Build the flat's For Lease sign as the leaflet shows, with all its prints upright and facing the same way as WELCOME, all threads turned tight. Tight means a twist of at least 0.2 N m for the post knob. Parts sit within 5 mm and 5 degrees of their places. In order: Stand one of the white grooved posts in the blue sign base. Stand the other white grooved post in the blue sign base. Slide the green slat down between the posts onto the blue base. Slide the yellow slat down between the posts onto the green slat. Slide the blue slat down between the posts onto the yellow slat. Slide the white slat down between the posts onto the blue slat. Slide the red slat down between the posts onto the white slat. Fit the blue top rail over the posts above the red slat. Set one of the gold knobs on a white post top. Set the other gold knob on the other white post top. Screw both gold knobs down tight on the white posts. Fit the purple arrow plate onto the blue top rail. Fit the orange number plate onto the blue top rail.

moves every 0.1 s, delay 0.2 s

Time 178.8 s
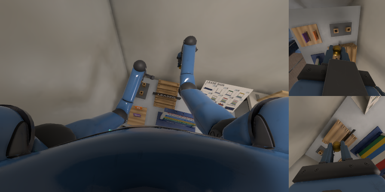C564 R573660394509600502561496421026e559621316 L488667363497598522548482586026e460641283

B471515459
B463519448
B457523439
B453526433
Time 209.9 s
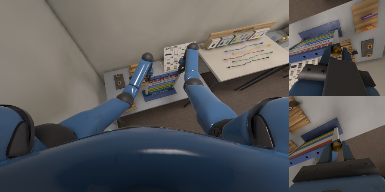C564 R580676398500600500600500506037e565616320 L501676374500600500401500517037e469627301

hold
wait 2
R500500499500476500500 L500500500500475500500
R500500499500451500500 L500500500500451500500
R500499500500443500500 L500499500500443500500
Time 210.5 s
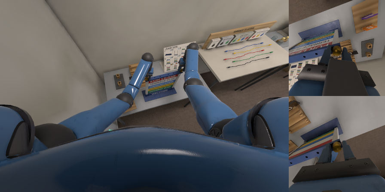C564 R580676398500600500598500521037e565616320 L501676374500600500400500501037e469627302

R500499500500442500500 L500499499500442500500
R500499500500442500500 L500499499500442500500
R500500500500442500500 L500500500500442500500
R500500500500442500500 L500500500500442500500
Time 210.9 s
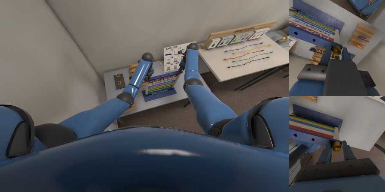C564 R580675398500600500555500583037e564616320 L501676374500600500427500431037e469627301

R500500500500442500500 L499499500500442500500
R500499500500442500500 L499499499500442500500
R500499499500442500500 L500500499500442500500
R500500499500442500500 L500500500500442500500
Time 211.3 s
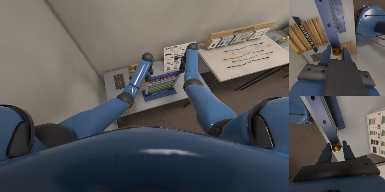C564 R580676398500600500470500595037e564616320 L501676374500600500507500400037e468627302

R500500500500442500500 L500499500500442500500
R500499500499442500500 L500499500500442500500
R500499500499442500500 L500500500500442500500
R499500500500443500500 L500500500500443500500
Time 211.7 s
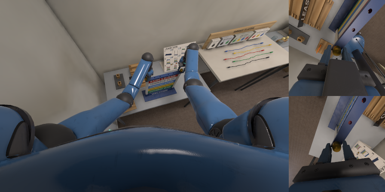C564 R580676398500600500407500537037e565616320 L501676374500600500582500443037e469627302

R499500499500443500500 L500500499500443500500
R499500499500442500500 L500499499500442500500
R500499499500442500500 L500499499500442500500
R500499499500442500500 L500499500500442500500
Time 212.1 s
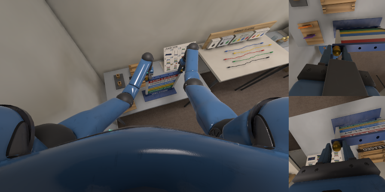C564 R580676398500600500418500442037e564616320 L501676374500600500593500538037e469627302

R500500500500442500500 L500500500500442500500
R500500500500442500500 L500500500500442500500
R500499500500442500500 L500500500500442500500
R500500499500442500500 L500500500500442500500
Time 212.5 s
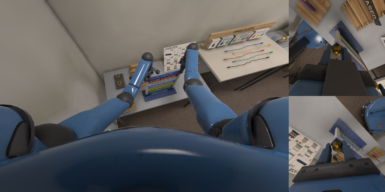C564 R580676398500600500483500402037e564616320 L501675374500600500539500592037e469627302

R500500499500442500500 L500499500500442500500
R501499499500442500500 L500499499500442500500
R501499500500446500463 L500499499500446500463
R500500500501467500500 L500500500500466500500
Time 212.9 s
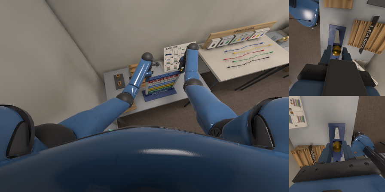C564 R580676398500600500566500424037e565616320 L501675374500600500453501588037e468627302

R500500500501489500500
R500500499500498500500
hold
hold
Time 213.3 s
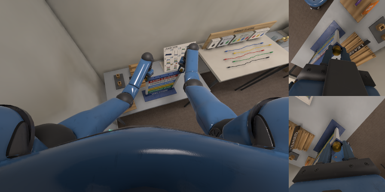C564 R580676398500600500590500457026e565617319 L501675374501600500422501563026e468627302

hold
hold
R500499500500524500500 L500499499500523500500
R499499500500548500500 L500499499500546500500
R499499499500555500500 L500499500501554500500
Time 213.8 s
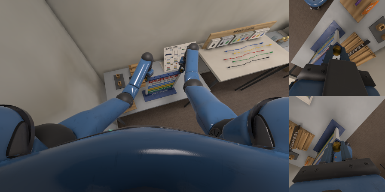C564 R580676398500600500583500444026e565617319 L501675374501600500432501573026e468627302

R499499499500555500500 L501499500501555500500
R499499500500555500500 L501499499500555500500
R499499500500556501500 L501499499500555500500
R499499500501556501500 L500499499500555500500
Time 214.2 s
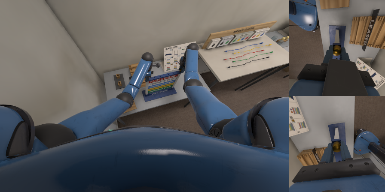C564 R580676398501600500513500401026e564617319 L501675374500600500508500600026e469627302

R499499500501555500500 L500499499500555499500
R499499500500555500500 L500499499500555499500
R500499500500556500500 L500499499500555500500
R500499500500556500500 L500499499500555500500
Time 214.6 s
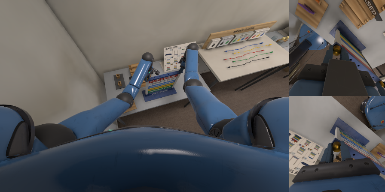C564 R580676398500600500434500425026e564617319 L501676374500600500580500560026e469627302

R500499500500556500500 L500499499500555499500
R500499501500556500500 L500499499500555499500
R500499501501556500500 L499499498500555499500
R500499500501556500500 L499499498500555499500
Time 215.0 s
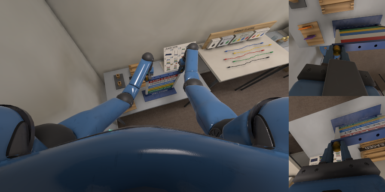C564 R580676398500600500401500510027e564616320 L501676374500600500595500470026e469627302

R499499499500557500500 L499499498500555500500
R499499499500557500500 L499499498500556500500
R498499499500556500500 L500499498500556499500
R498499499500556500500 L501499499500556499500
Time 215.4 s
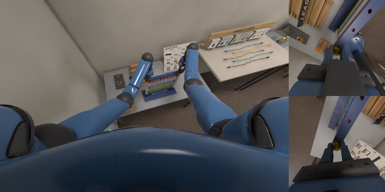C564 R580676398500600500443500582027e564616320 L501675374500600500542500409027e468627301

R498499500501557500500 L501499499500556500500
R499499501501557500500 L500500498500556500500
R499499501501554501500 L500500498500556500500
R500499501501541500500 L500500498499556500500
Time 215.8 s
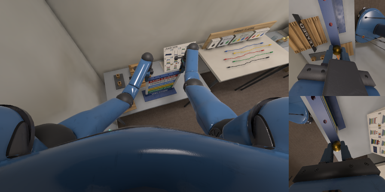C564 R580676398500600500524500597027e564616319 L501675374500600500460501408027e468627302

R501499502500526500500 L499500498500556500500
R501499502500514500500 L499500498500556500500
L499500498500553500500
L498500498500541500500
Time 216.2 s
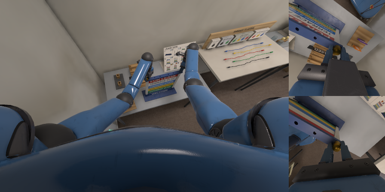C564 R580676398500600499555501584027e564616320 L501675374500600500405500469026e468627302

L498500499500527500500
L498501500500513500500
L498501500500504500500
R500499501
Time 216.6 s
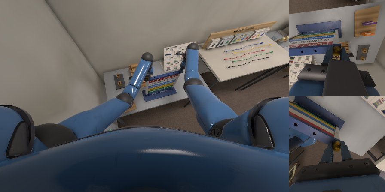C564 R580676398500600499555501584026e565616320 L501675374501600500400501502026e468627302

hold
L499501500499500501511
hold
hold
hold
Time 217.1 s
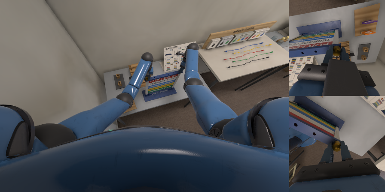C564 R580676398500600499555501584026e565616320 L501675374500600500400500503026e468627302

hold
hold
L500499500
hold
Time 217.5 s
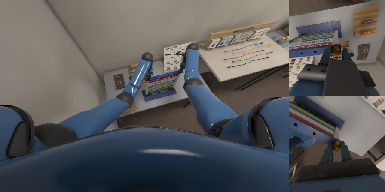C564 R580676398500600499555501584026e565616320 L501675374500600499400500503037e468627302

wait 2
L499500500500476500500
L499500500500452500500
L500500500500444500500
L500500500500443500500
L500500500500443500500
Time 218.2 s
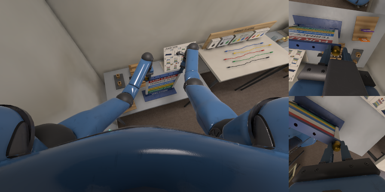C564 R580676398500600499555501584026e565616320 L501675374500600499410500457037e468627302

L499499500500444500500
L499499500500444500500
L500500499500443501500
L500500499500443501500
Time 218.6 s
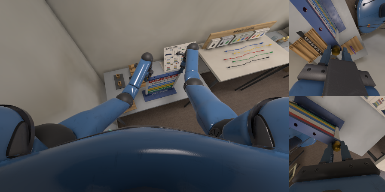C564 R580676398500600499555501584026e565616320 L501675374501600500474500403037e468627302

L500500500500444500500
L500500500500444500500
L500500500500443500500
L500499499500443500500
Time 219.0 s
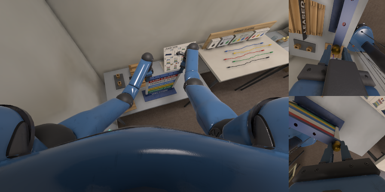C564 R580676398500600499555501584026e565616320 L501675374500600500557500418037e468627302

L500499499500444500500
L501500500500444500500
L501500500500443500500
L501500500500444499500
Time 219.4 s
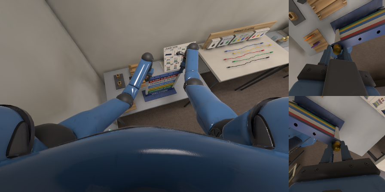C564 R580676398500600499555501584026e565616320 L501675374500600500600500501037e468627302

L501500500500444499500
L500500501500443500500
L500500501500443500500
L500499501500444500500
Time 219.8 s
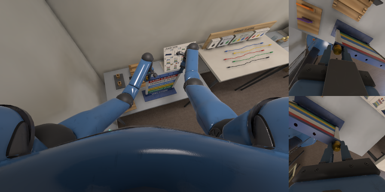C564 R580676398500600499555501584026e565616320 L501675374500600500572500569037e468627302

L500499501500444500500
L500500501500443500500
L500500501500443500500
L499500501500444500500
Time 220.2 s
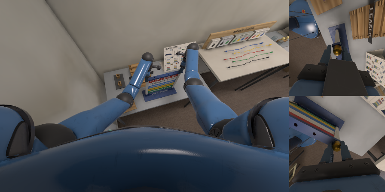C564 R580676398500600499555501584026e565616320 L501675374500600500494500600037e469627302

L499500501500448500463
L499500500500467500500
hold
hold
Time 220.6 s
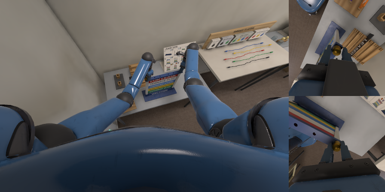C564 R580676398500600499555501584026e565616320 L501675375500600500425500566037e469626302

L500500500500500500500
hold
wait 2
L500500500500523500500
L500500500500547500500
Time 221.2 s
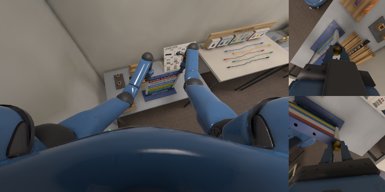C564 R580676398500600499555501584026e565616320 L501675375500600500425500566026e469626302

L500500500500556500500
L500500500500556500500
L500500500500556500500
L500500500501556500500
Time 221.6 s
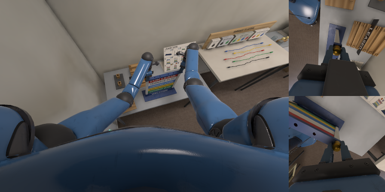C564 R580676398500600499555501584026e565616320 L501675375501600500498500600027e469626302

L500500500501555500500
L500500500500556500500
L500500500501556500500
L500500500501556500500
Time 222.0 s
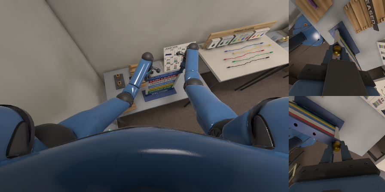C564 R580676398500600499555501583026e565616320 L501675375500600500573500568027e469626303

L500500500500556500500
L500500500500556499500
L500500500500556500500
L500499500500556500500
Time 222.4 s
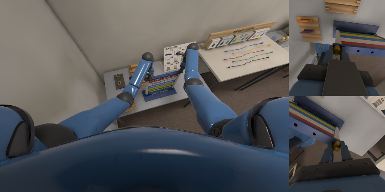C564 R580676398500600499555501584026e565616320 L501675375500600500600500490026e469626302

L500499499500556500500
L500500500500556500500
L500500500500556500500
L500500500500556500500
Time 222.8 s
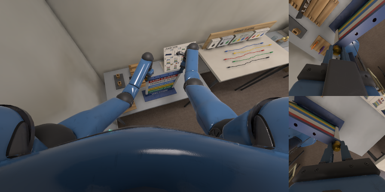C564 R580676398500600499555500584026e565616320 L501675375500600500559500419027e469626302

L500500499501556500500
L500500500501556500500
L500500500500556500500
L500500500500556500500
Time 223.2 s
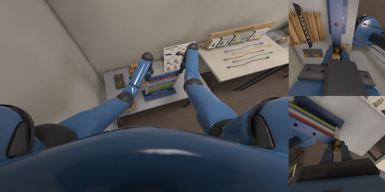C564 R580676398500600500555500584026e565616320 L501675375500600500489500401026e469626302

L500500500500557500500
L499500500501554500500
L499500500500541500500
L500500499500527500500
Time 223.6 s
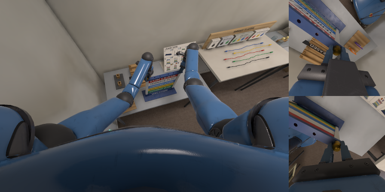C564 R580676398500600499555500584026e565616320 L501675375500600500419500441027e469626302

L500500499500513500500
L499500500500504500500
hold
hold
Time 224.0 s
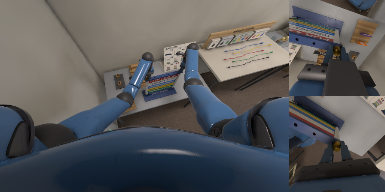C564 R580676398500600499555500584026e565616320 L501675375500600500407500463026e469626302

R500499501501500500520 L499499500500500500520
hold
hold
hold
R500500499 L500500500
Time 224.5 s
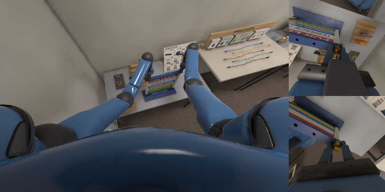C564 R580675399500600500555500584046e564616320 L501675375500600500407500463038e468626302

hold
hold
hold
hold
hold
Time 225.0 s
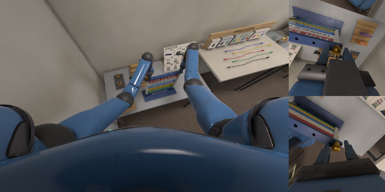C564 R580676398500600500555500584046e565616320 L501675375500600500407500463046e469626302

R500495500 L500494499
R500486500 L500484499
R502477500501500499500 L498477499501497499490
R506473500503499499500 L494476497502493497500
R515478501508498497500 L488482495503486494500
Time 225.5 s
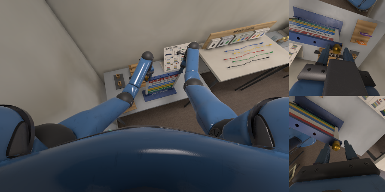C564 R580670398501600501555499584046e565616319 L501669374501600501408501462046e468626302

R526486503514496494500 L482490494503478490500
R532494504518495493500 L477498492503474487500
R535498505519495492500 L473504491502473486500
R530500504517495493500 L470512490499473486500
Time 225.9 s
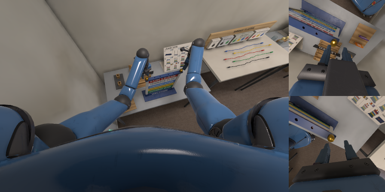C564 R591663400507598520550479584046e567624312 L493665372514599508424516436036e461633296

R522501503512497495500 L467521489497473485500
R512501502507498497500 L464529488495473485500
R504500501503499498500 L460535487493474485500
L460540485492475485500
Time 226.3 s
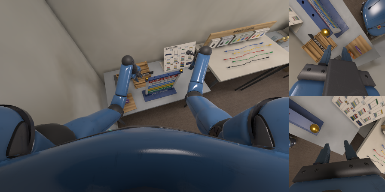C564 R600664402512592538543460581046e569630305 L481671368529595514457526414036e449643284

L462543483492475486500
L465545481491476487500
L469546480491477489500
L472544480491479490500
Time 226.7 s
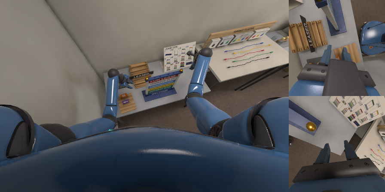C564 R601663402513591540542459581046e569630305 L464690360544588517499519402036e441648270

L476539482492482492500
L481531486493487494500
L487522491495491495500
L492513495498494497500
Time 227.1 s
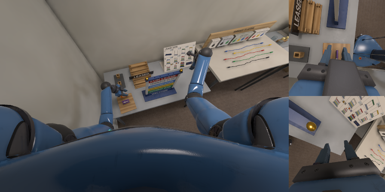C564 R601664402513591540542459581046e569630305 L452708352552583520530504405036e439649263

hold
L500500499500500501500
hold
hold
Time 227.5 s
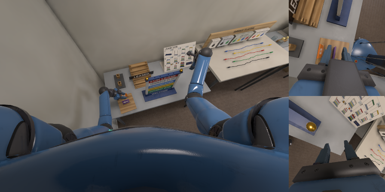C564 R601664402513591540542459581046e569630305 L449713350553582522537500407036e439650262

hold
hold
hold
L500499501
hold
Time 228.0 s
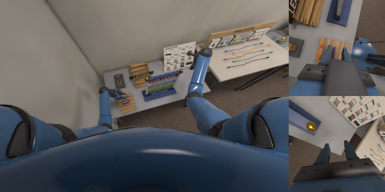C564 R601664402513591540542459581046e569630305 L450713350553582521537500407036e439650262

hold
hold
R500501500 L500502499
R500508500e500509500 L500508499e500508500
R500516499e500518499 L500516500e500517501
